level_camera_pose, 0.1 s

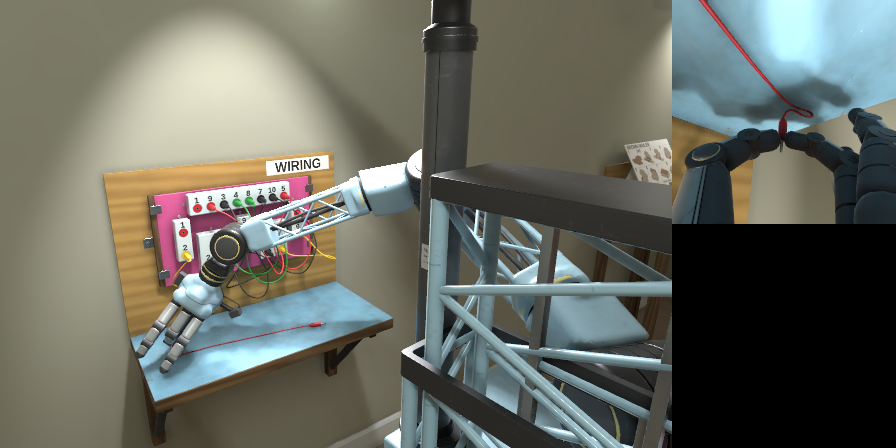R -389 557 941, -56 83 -3, -7 -8 -99, 4, tips 0 -17 159, 30 93 177, 0 11 161, -30 93 177. Base. Camera 1342, 0 29 96, 100 1 0
R403639485444583497493492401004t500500500i500500500m500500500r500500500 B500500500

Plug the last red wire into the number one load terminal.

R401643486443582496495492400000t500508495m500487492r500499500
